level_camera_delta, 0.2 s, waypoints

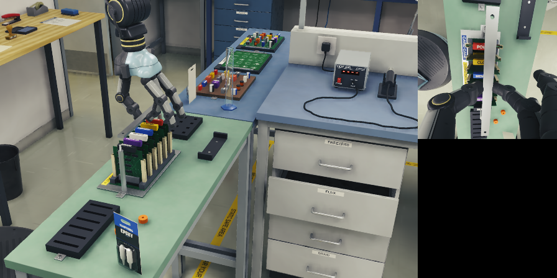R -174 554 1217, 7 100 -3, 94 -8 -34, 11, tips 0 -18 175, 30 94 177, 0 17 177, -30 94 176. Camera 1470, 0 46 89, 100 0 0

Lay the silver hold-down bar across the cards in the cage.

R492508494500500501490t500528485i500501500m500458474r500500500
